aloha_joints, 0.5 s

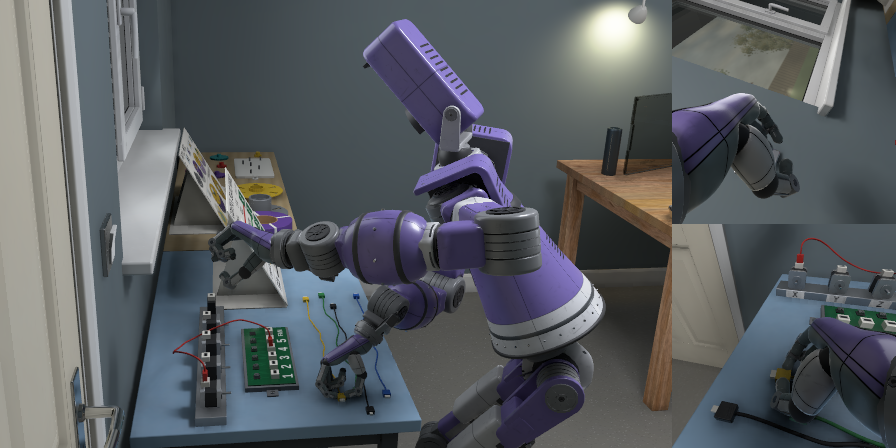R joints 34 -1 -70 106 -12 -65 66, 272 245 0, -14 49 -86, 96 28 0, 4, tips 18 33 106, 19 60 108, 6 44 66, -10 41 59. L joints 90 115 -70 125 29 2 30, 468 425 335, 76 20 -62, -59 62 -52, 14, tips 17 -27 106, 17 -67 108, 6 -44 74, -10 -40 66. Torso joints 402. Base. Camera 0 1576 843, 20 -92 -32, -97 -22 3
[1.574, 2.016, -1.221, 2.175, 0.510, 0.039, 0.530, 0.14, 0.017, -0.027, 0.106, 0.017, -0.067, 0.108, 0.006, -0.044, 0.074, -0.010, -0.040, 0.066, 0.594, -0.024, -1.217, 1.845, -0.201, -1.139, 1.155, 0.04, 0.018, 0.033, 0.106, 0.019, 0.060, 0.108, 0.006, 0.044, 0.066, -0.010, 0.041, 0.059, 0.402, 0.000, 0.000, 0.000]

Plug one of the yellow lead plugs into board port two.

[1.575, 2.016, -1.222, 2.175, 0.510, 0.039, 0.530, 0.15, 0.017, -0.027, 0.106, 0.017, -0.067, 0.108, 0.006, -0.044, 0.074, -0.010, -0.040, 0.066, 0.665, -0.021, -1.262, 1.910, -0.169, -1.234, 1.207, 0.00, 0.018, 0.036, 0.105, 0.019, 0.055, 0.106, 0.006, 0.045, 0.063, -0.010, 0.042, 0.056, 0.402, 0.000, 0.000, 0.000]
